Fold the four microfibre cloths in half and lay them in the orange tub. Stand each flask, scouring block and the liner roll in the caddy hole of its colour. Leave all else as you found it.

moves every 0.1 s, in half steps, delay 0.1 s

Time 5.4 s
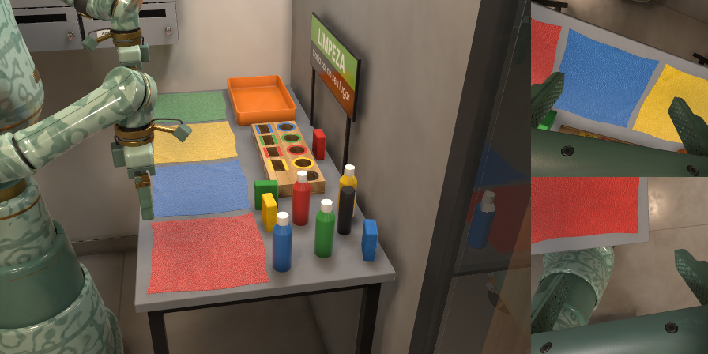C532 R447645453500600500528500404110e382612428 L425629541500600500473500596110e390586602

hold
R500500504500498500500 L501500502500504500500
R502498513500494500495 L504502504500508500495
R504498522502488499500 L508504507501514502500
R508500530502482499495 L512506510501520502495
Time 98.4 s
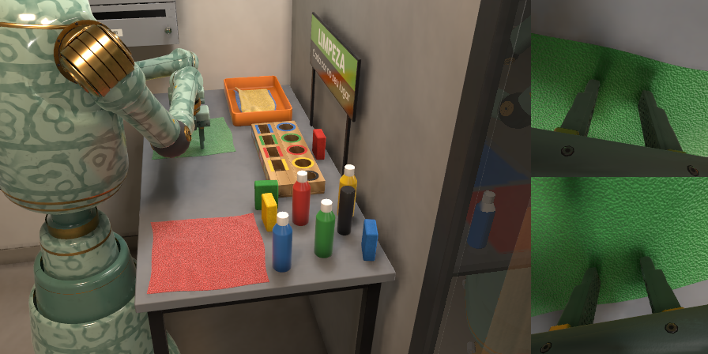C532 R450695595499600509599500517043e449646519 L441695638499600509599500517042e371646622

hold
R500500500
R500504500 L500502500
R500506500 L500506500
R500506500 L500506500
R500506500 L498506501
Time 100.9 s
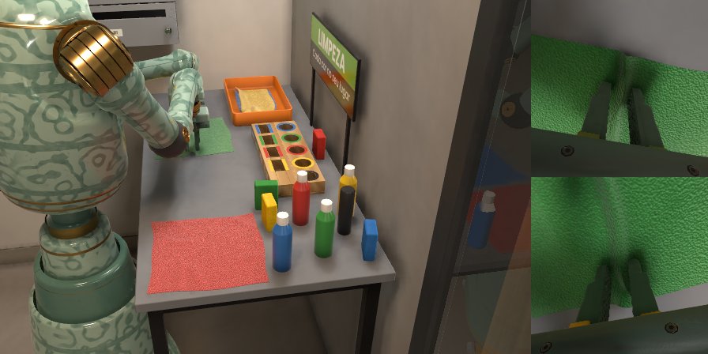C532 R450696595498600509598501518020e448646519 L441696638498600509599500517019e371646622

hold
R504506500
R504506500502500499494 L500506500500500500495
hold
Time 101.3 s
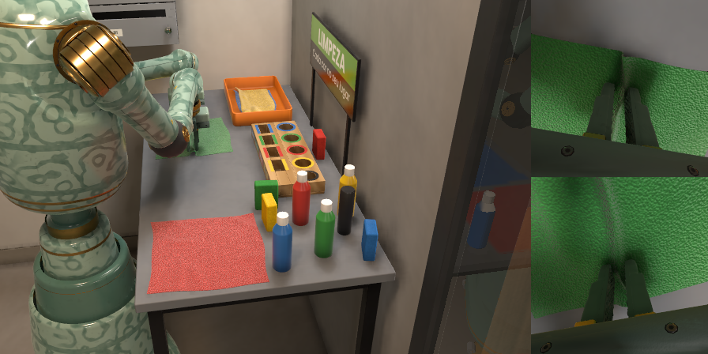C532 R450696596498600509599500517006e448646520 L441696638498600509599500517007e371646622

R501508497499500498503 L500504500
hold
R502508499500500500495 L500506500500500500495
hold
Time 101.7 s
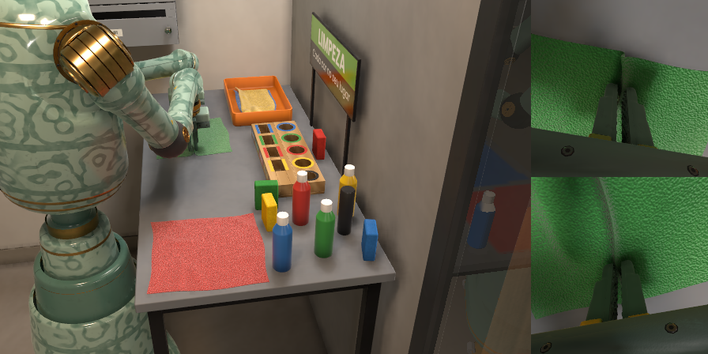C532 R450696596499600509599500517006e448646519 L441696638499600509599500517002e371646622

R501506497 L500506500
hold
R502508499
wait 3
R501498497 L500496500
R501488497 L500486500
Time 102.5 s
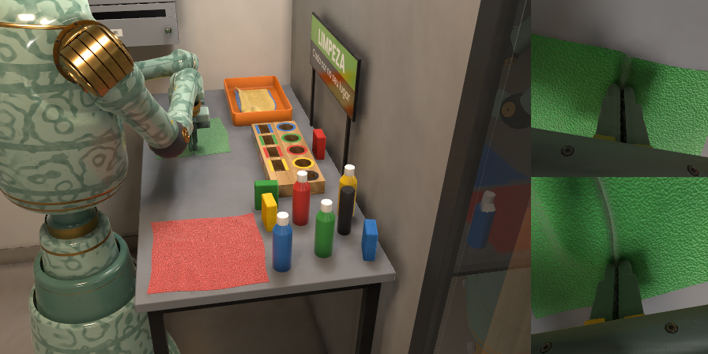C532 R450696596498600509599500517002e448646519 L441695638499600509599500517002e371646622

R499470498 L500468500
R500454500497500499500e504490509 L500456500
R500446500 L500448500
R500442500 L500442500
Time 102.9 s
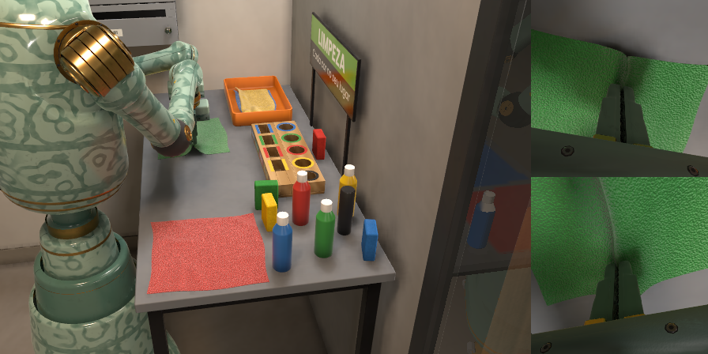C532 R450689596499600509599500517002e449645520 L441688638499600509599500517002e371645623

R502440499499500498500 L502440499499500498500
R503438501500500496500 L504438500501500497500
R505434502504500489500e538472513 L508434503504500491500
R512430501505500484500e544468512 L513430503507500483500
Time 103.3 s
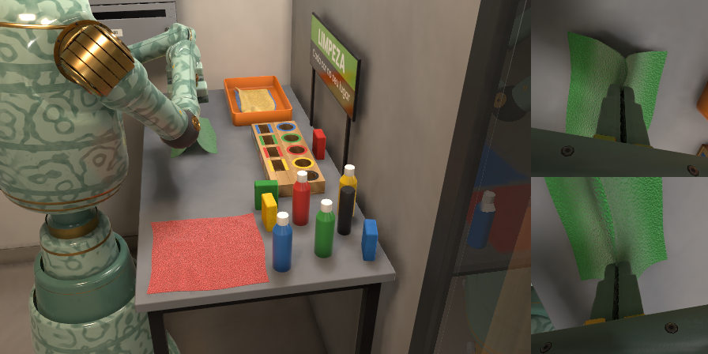C532 R451675596502600509598497517002e454641522 L442674638501599510599497517002e372640628

R519428502505500482500e542464513 L519428502509498482500e495468531
R521434503506500481500e538462514 L524432504509498482500
R525446505506500481500e534466510 L527446505508500480500
R526460507506500481500e526472507 L528460506509500482500
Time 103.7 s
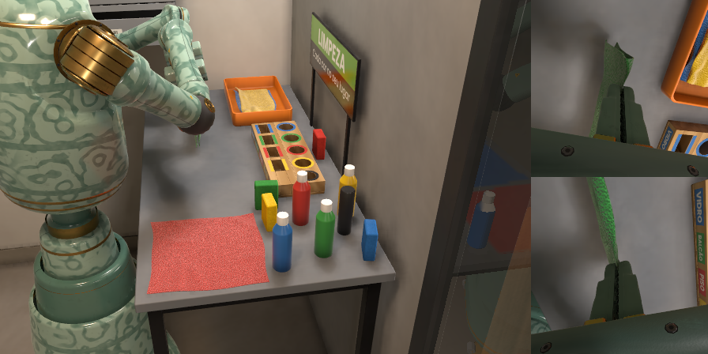C532 R455660597516598514597482517002e463634525 L447659639515597517597482517002e372634634

R526474507505498484500 L529474510508498485500
R529484508505498488500 L532484511509496487500
R533490513507498487500 L535490512510496488500
R537490515507498487500 L537492515510496488500
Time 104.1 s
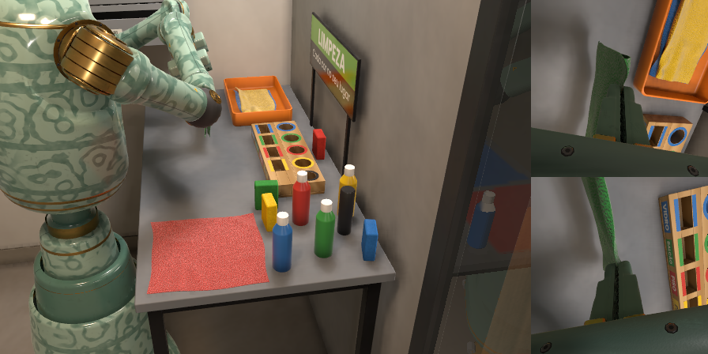C532 R461655599526595518594471517002e467630526 L454654641525594523594471517002e375634633

R538490517507498487500 L540492518510498488500
R541492520507496487500 L543492519510498488500
R546492522507496487500e502498499 L546492522512496488500
R549492522507498487500e503496501 L552490523511496486500
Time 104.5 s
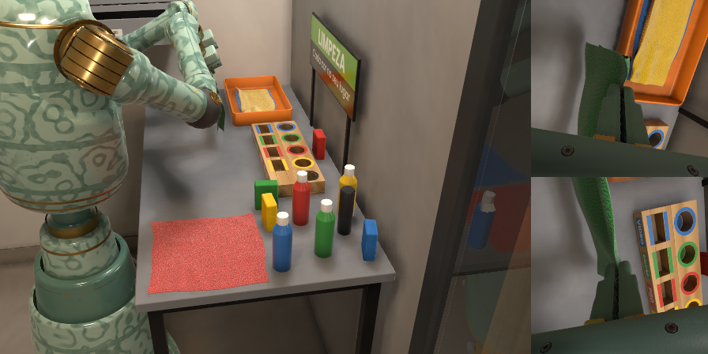C532 R470653603534591524591461517002e467630526 L463653646532590530591462517002e380635631

R553492525507498487500e499498503 L555492524509496487500
R556492528507498487500e496500506 L556494528510496488500
R560492531507498487500e495496507 L560492531510496488500
R563494531507496487500e496494509 L563492531509496487500
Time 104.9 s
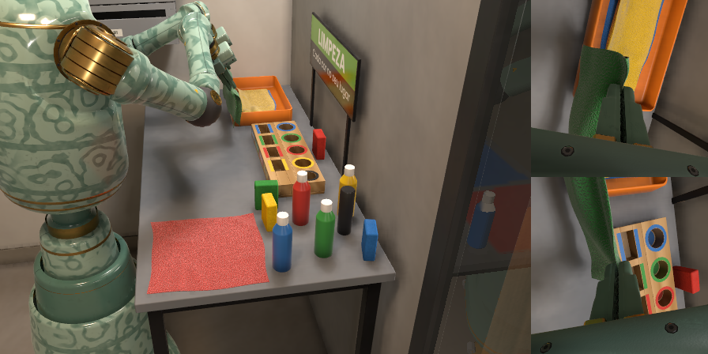C532 R483652609542586529587453516002e467629526 L475651652539584538587453517002e387634629

R564492535506496486500e495490512 L566492534511496486500
R568494538506498486500e496486515 L569494535512498488500
R572494538507498487500e495482518 L572494538510498488500
R573494540507496487500e496476520 L575494539509496487500
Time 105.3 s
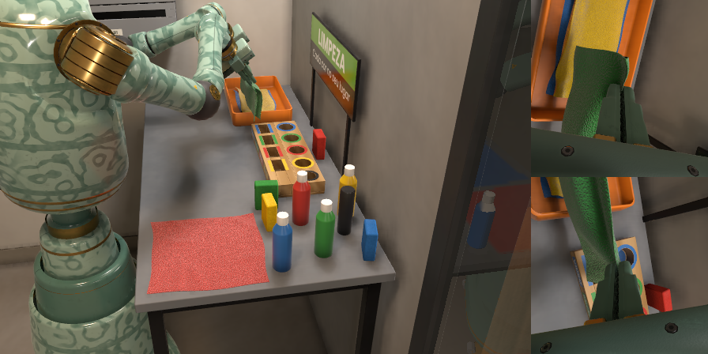C532 R498651617549581533581444515002e466626529 L491650659545578545582444515002e396629628

R567494536507496487500e497472521 L569494535509496487500
R559494533506498490500e497468521 L560496531508498489500
R546496526505498493500 L546496524507498492500
R531498518504498494500 L531496518
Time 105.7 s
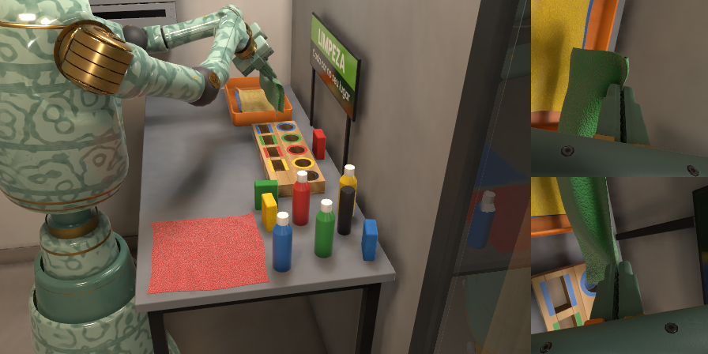C532 R513650625554575538577438514002e466620534 L505650667549571550577437513002e407621625

R515496508 L516496510503498496500
hold
R500498500
R500500500
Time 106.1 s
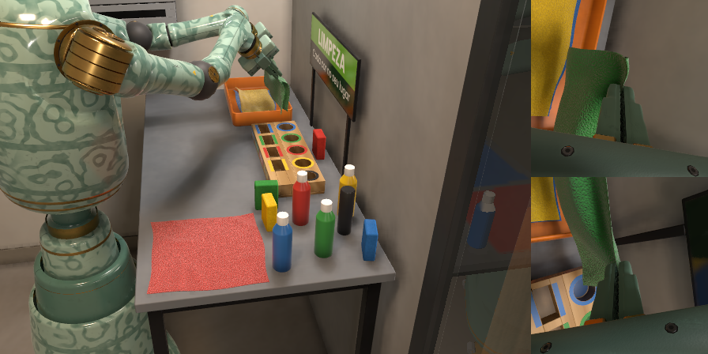C532 R516650626556574539575436514002e465617536 L509649669550569552575436513002e411618624

hold
L499500498
hold
Le507512483
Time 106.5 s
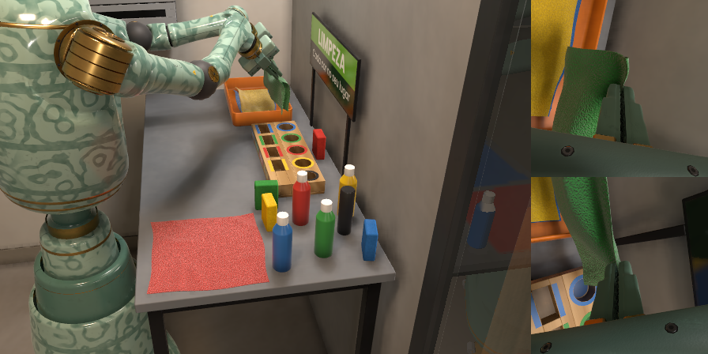C532 R516650627556574539575436514002e465617537 L508649669550569552575436513002e411618624

Le512522470
L501500497500500500500e513522469
Le513520469
Le514516466
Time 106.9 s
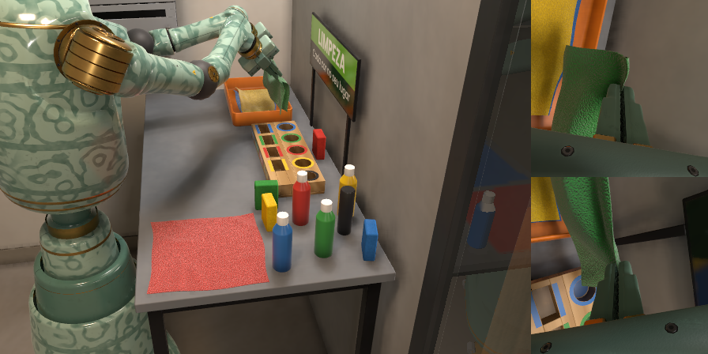C532 R516650627555574539575436514002e465617537 L509649669550570551576436513002e413621619

Le512512470
L497500499
hold
hold
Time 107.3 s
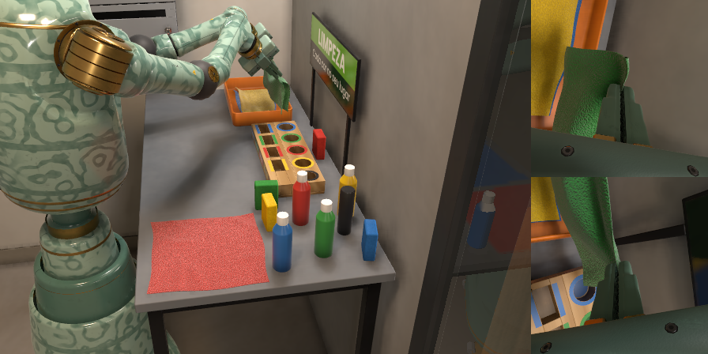C532 R516650627555574539575436514002e465617537 L508650669550569552576436513002e415624613

hold
hold
B501502500
B505507500
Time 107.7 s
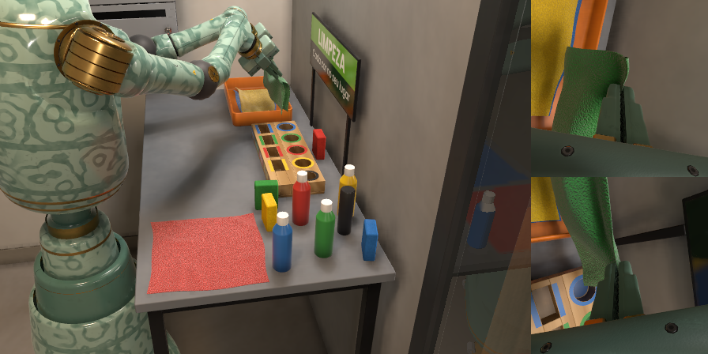C532 R516650627556574539575436514002e465617537 L508649669550569552575436513002e415624613

B509513499
B513519499
B516523499
B519526499
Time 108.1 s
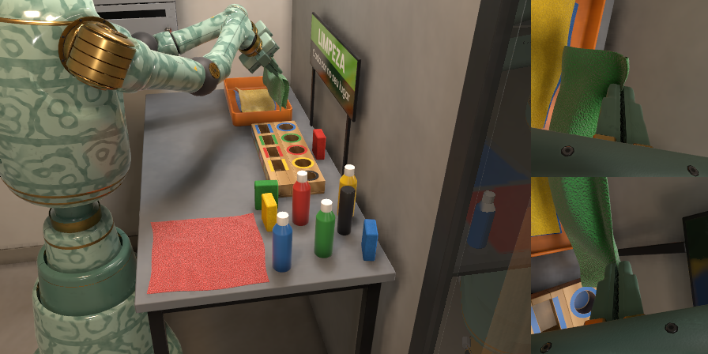C532 R516650634556574539575436514002e465617543 L509649676550569552576436513002e415624620

B520528499
B519528499
B518527499
B517524499
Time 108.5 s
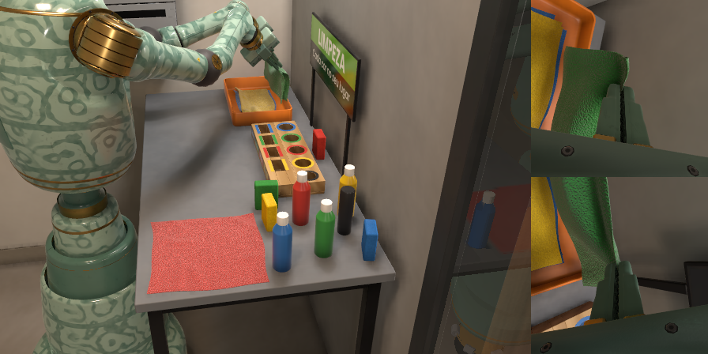C532 R517650649556574538576436514002e465617557 L509650691550570551576436513002e416624634

B514520499
B510515500
B506509500
hold
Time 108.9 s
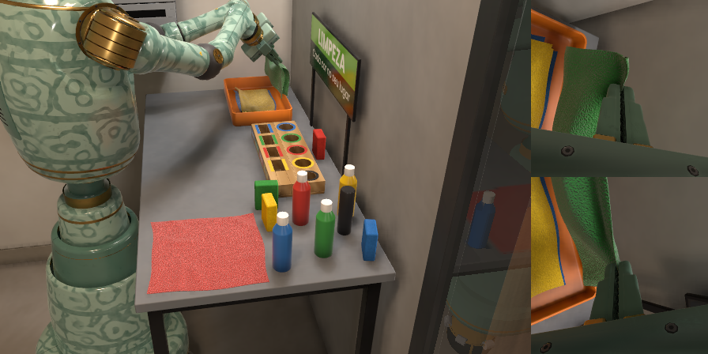C532 R517650659556574538576436513002e465617568 L510650701551570551576436513002e416624645

L500496496
hold
hold
hold
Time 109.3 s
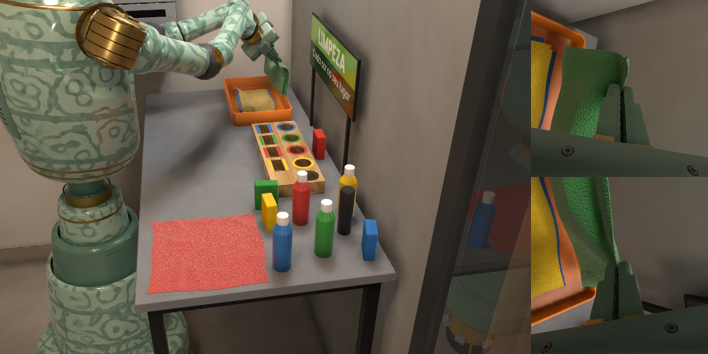C532 R517650659556574538576436513002e465617569 L510649701551569551576436513002e416624646

hold
hold
hold
hold
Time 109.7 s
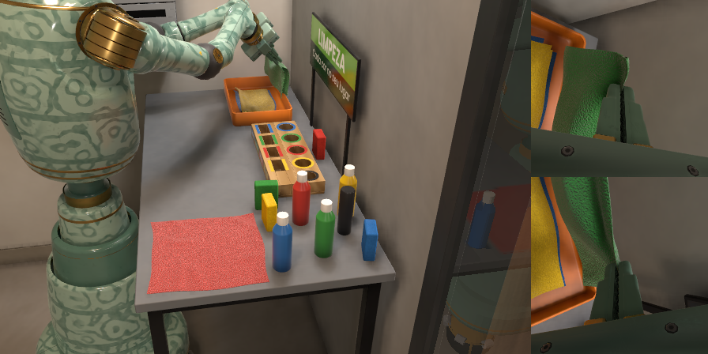C532 R517650659556574538576436513002e465617569 L510649701551569551576436513002e416624646

hold
hold
hold
hold
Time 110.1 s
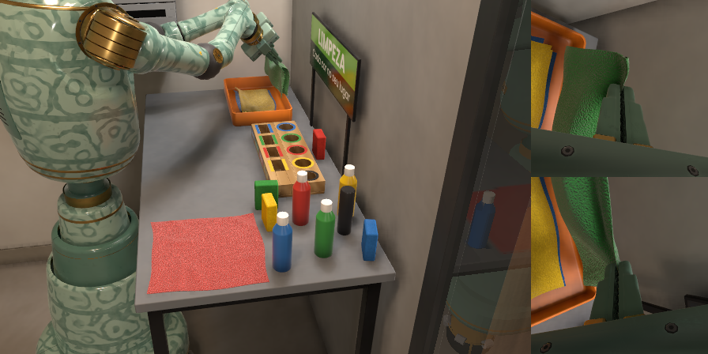C532 R517650659556574538576436513002e465617569 L510649701551569551576436513002e416624646

R497502499 L497502499
R496506500501500497500 L494508501501500497500
R492512502 L493514504
R491518504503500496500 L491518504500500496500
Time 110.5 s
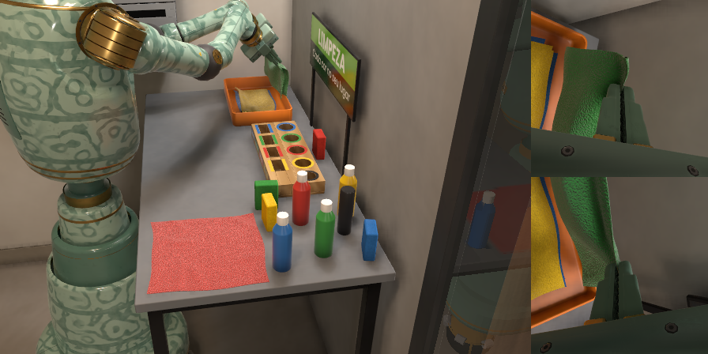C532 R516651659557573539575435513002e465617569 L509651701551569551575435512002e415625646

R495522503502500495500 L491524504500500496500
R496522502502498495500 L496526504502500495500
R496524502502498495500 L499528503502498495500
R500528500502500495500 L501528502502498495500
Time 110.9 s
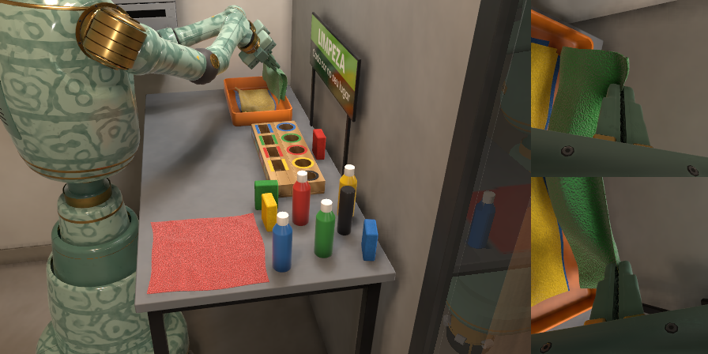C532 R515656660559571540573432513002e463620569 L508656702553567552573432512002e412628647

R504530500502500495500 L504530500502500495500
R507530501500500496500 L507530501
R507526501 L504526500501500497500
R500520500 L499522498
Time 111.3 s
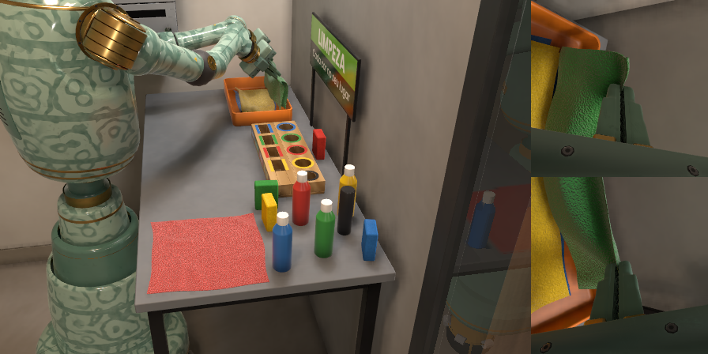C532 R516663660561569540571430512002e461621569 L509662703555565552571430512002e412629646

R485518496 L487520495500500500500
R475516495501500502500 L475514495499500503500
R470514495500500504500 L469514495498500505500
R470516495499500507500e498514492 L471518496499500507500
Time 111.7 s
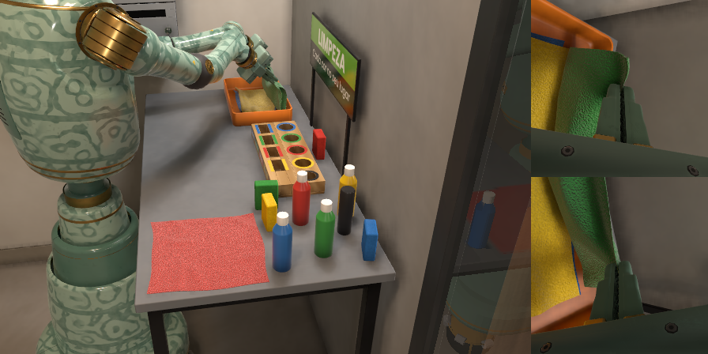C532 R513667659560569540571431512002e459623569 L506667702555566552571431512002e409632646

R475520495499500507500 L474520497499500507500
R478522495499500507500 L476520496498500505500
R478522495499500507500 L478522495499500507500
R477522494499500507500 L478522495499500507500
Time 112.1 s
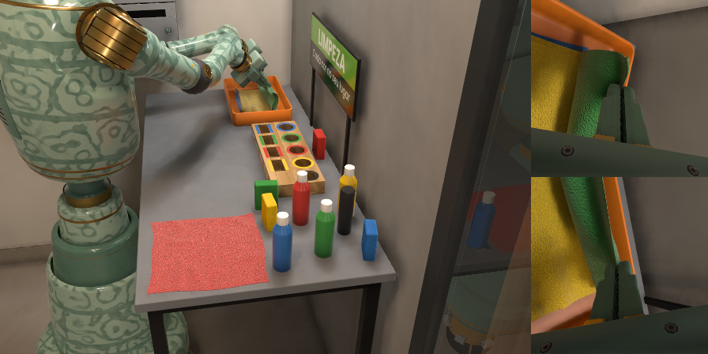C532 R507672659556573539575435513002e458626568 L500672701551569551575435513002e405636646

R475522495497500508500 L475522495499500507500
R476520496497500508500 L476522496498500510500
R475522495498500510500 L474520497498500510500
R475522495499500512500 L475520495498500510500
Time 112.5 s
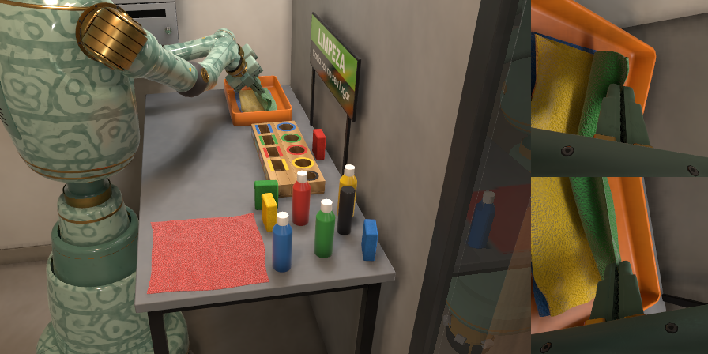C532 R502677658552576538579440514002e456628567 L495677700547573551579440513002e403639645

R475520495498500510500 L475520495498500510500
R475520495498500510500 L475520495498500510500
R475520495498500510500 L475522495499500512500
R475520495498500510500 L475520495499500512500
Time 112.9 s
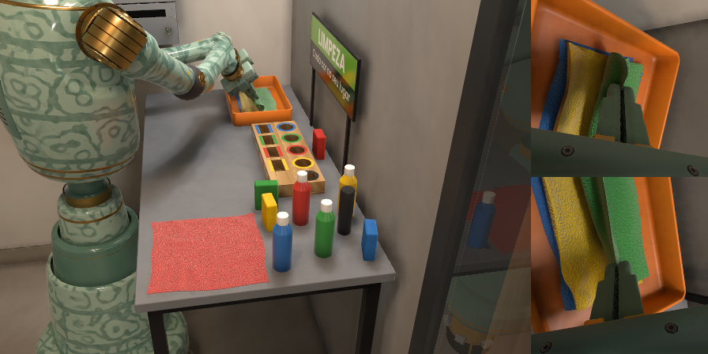C532 R497682656545581537583447514002e454630567 L489682699541577549583446514002e400641645

R475522495499500512500e504502498 L475520495498500510500
R475522495497500513500e505500497 L476522496498498510500
R479518495498498510500e502502499 L479520497498498510500
R480516496499500507500 L480516496498500510500
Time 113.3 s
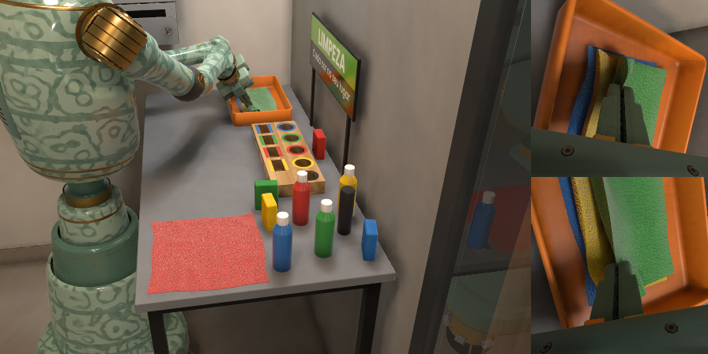C532 R491687656539585536587454515002e453631566 L484687698534580549587453515002e398643644

R486512498499500507500 L485510496499500507500
R490508498e507498501 L488508499500500504500
R495504498499500503500
R499500498
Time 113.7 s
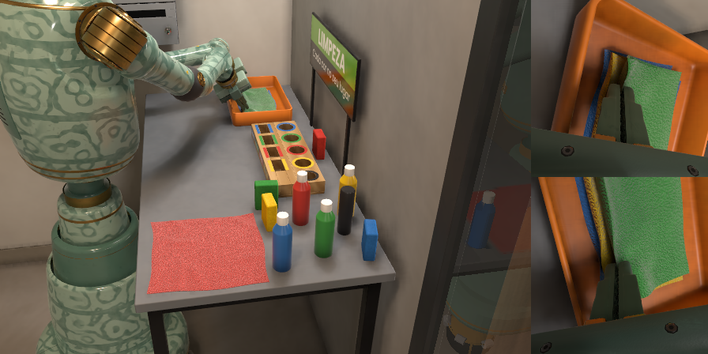C532 R488690655535586536589457515002e453630566 L481689698531582548589458515002e398643643

hold
hold
R495502498 L497502499
R492504497499500503500 L496504497
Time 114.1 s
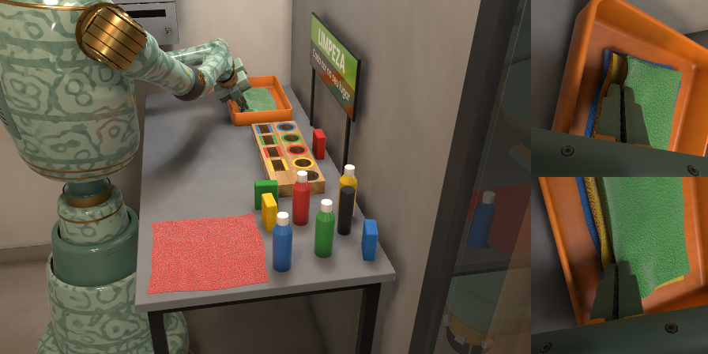C532 R488689655535587536589458515002e454630566 L481689698531582548589458515002e398643643

R495502498
hold
hold
R500500500500500500516 L500500500500500500516
hold
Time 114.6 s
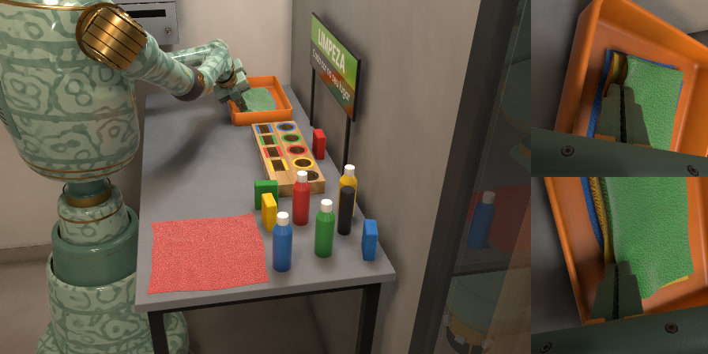C532 R487690655534587535590459516002e453630566 L481690698531582548589458515002e397644643

R499498498
hold
hold
hold
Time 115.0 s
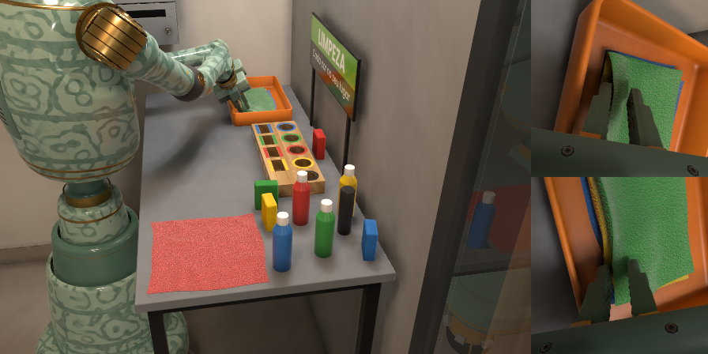C532 R487690655534587535590459516018e453631566 L481690698531582548589458515018e397644643

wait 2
R500492500 L499490498
R499482498 L499482498
R499474498e499508494 L499474498
R500468496e499508494 L500466496
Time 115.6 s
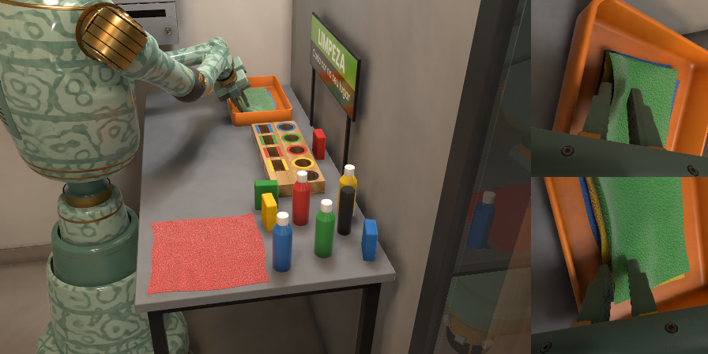C532 R487688655534587535590459516018e454631566 L481688697531582548589458515018e397644643

R504460494 L502460495
R507456492501502497505 L504456494501500497505
R511454490502502495500 L510454493500500496500
R514456488503500492507 L517456494501500493507
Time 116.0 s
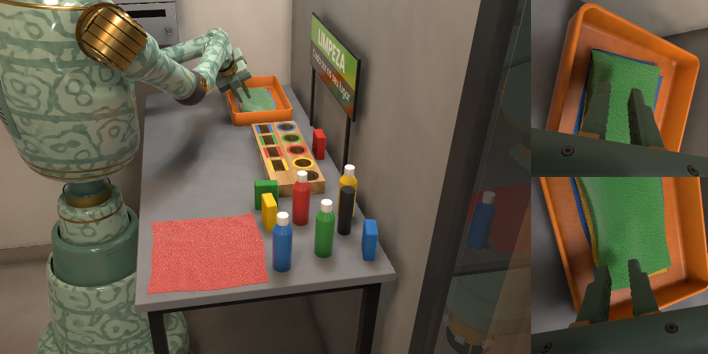C532 R489679654535587536589458515023e455632564 L481679696532582548589456515023e398644643

R521456488502500490500e524502486 L521456494501500493500
R521456488502500490503e525498488 L523454493501500493503
R521456488502500490500e523496488 L524454495503500492500
R521458489501500493503e521494492 L524456495503500492503
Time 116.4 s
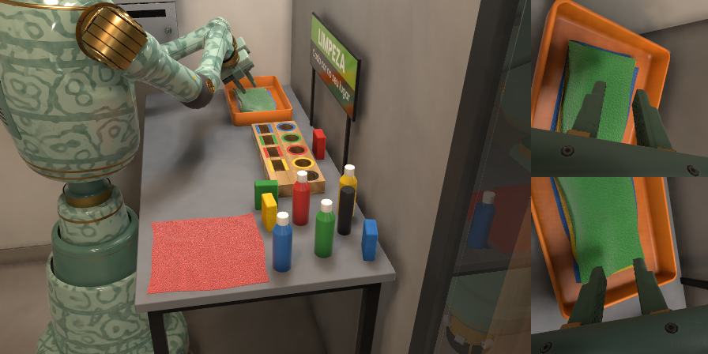C532 R493669651541583537586451515030e460633561 L486669695536579549586451515030e401642642

R521456492501500493500e521492496 L522456496501500493500
R520456495501502493503e519490497 L521456496501500493503
R518456496501500493500e518488500 L521456496503500492500
R519454497502500490503e518486500 L521454498502500490503
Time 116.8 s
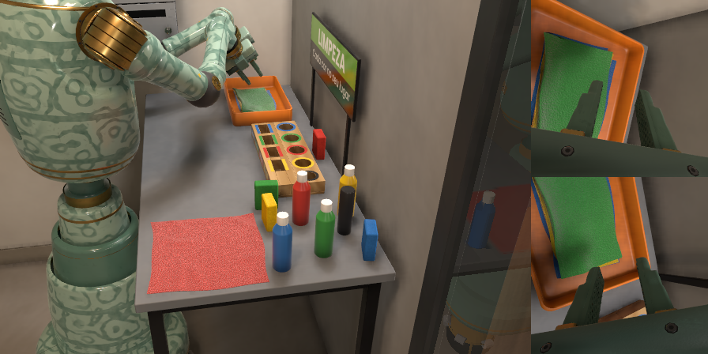C532 R498659649546581538583446514036e464632559 L491659694541576550583446514036e404639642

R521456496502500490500 L521456498501500493500
R519456497501500493500 L522456500501500493500
R517462498502500495500 L520460499501500493500
R515466499502500495503 L516464501501500493503
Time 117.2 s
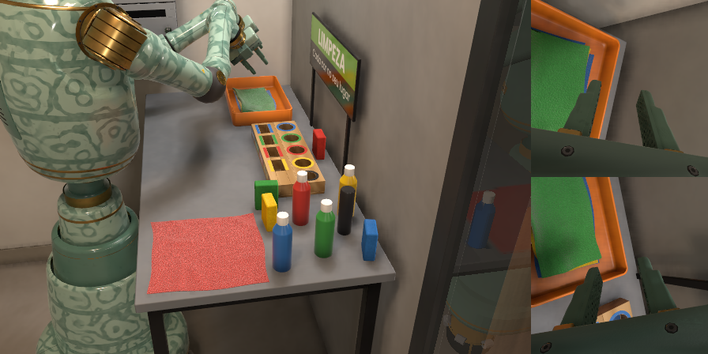C532 R502650649550577539580441514039e468629559 L496650694545573551580441514039e408636643

R511474499500500496500 L512474501
R506482499 L509482500501500497500
R503490501501500497500 L504490500
hold
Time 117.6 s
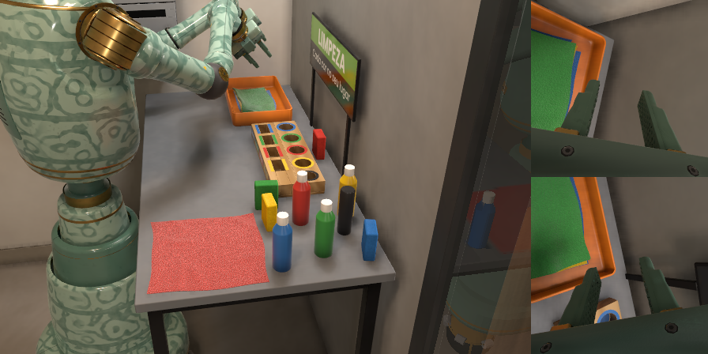C532 R504645649552576539578439514042e469626560 L499645695547572551578439514042e410633643

L499498498
hold
hold
B498497498
B494491494
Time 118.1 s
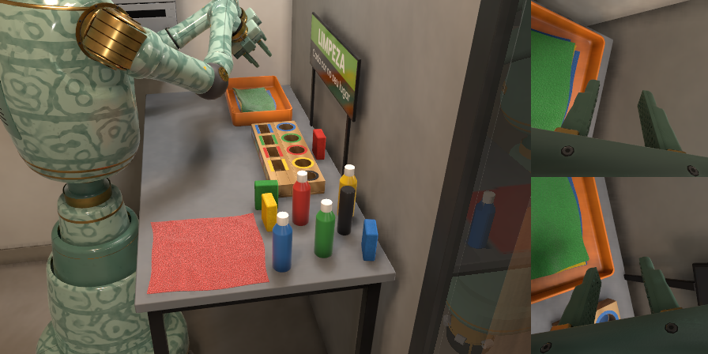C532 R504645649553575539578438513042e469627560 L499645694547572551578439513042e411633643

B489485490
B484480486
B480475483
B477470480
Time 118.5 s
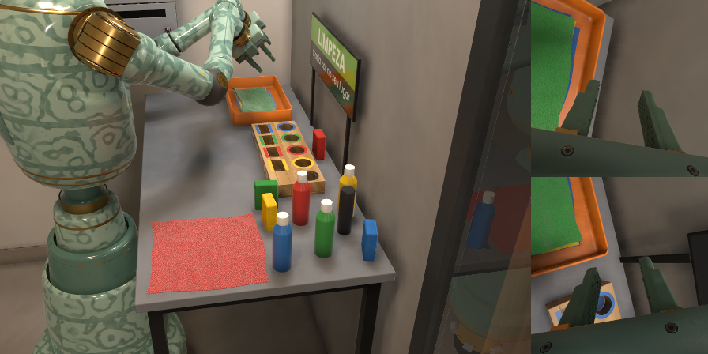C532 R507645635554575537578438511042e469626550 L504645681549572549578439511042e413633635

B474466477
B471463474
B468460472
B467458471
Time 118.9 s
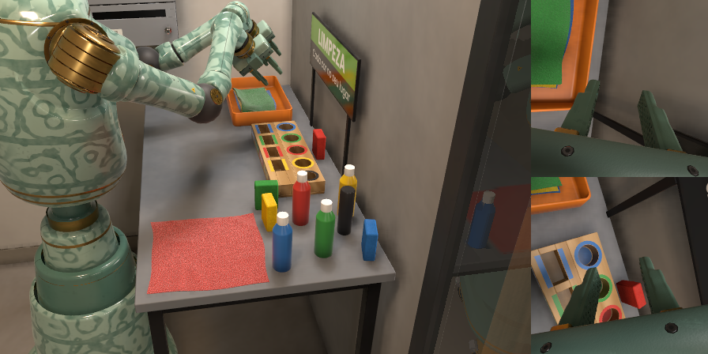C532 R512645606557575533579438505042e468627525 L512645652553572545579439505042e417633614

B466457471
B466457471
B466457470
B467458471
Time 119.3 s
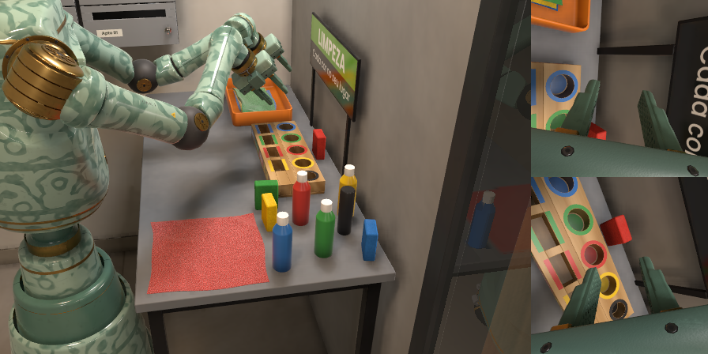C532 R514645570560575528579438498042e463627493 L518645615557572540579439498042e421633586

B469460473
B471463475
B474467477
B477471480
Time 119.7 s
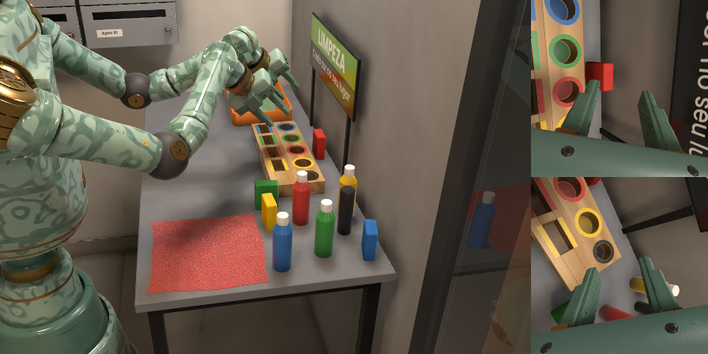C532 R514645537562575523578438491042e456627464 L521645582560572536579439491042e422633560

B481476484
B486481487
B490486490
R501500502 B494492495
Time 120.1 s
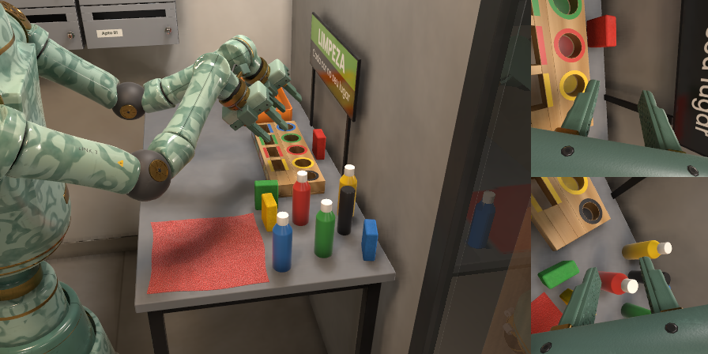C532 R512645518563575520578438487042e450627446 L522644562561572533578439487042e421633544

hold
hold
hold
hold
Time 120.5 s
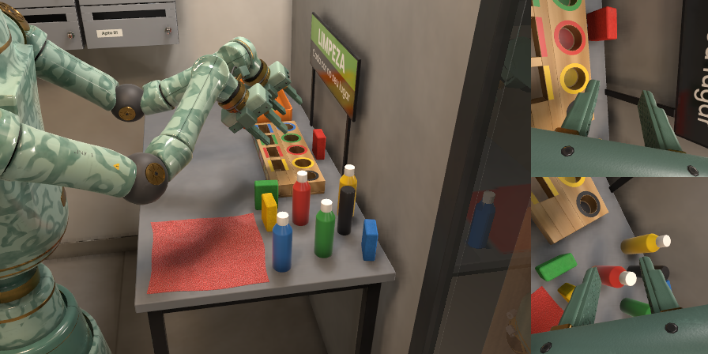C532 R512645516563575520578438487042e449627443 L522645561562572532578439487042e421633541

hold
hold
hold
Le500498509
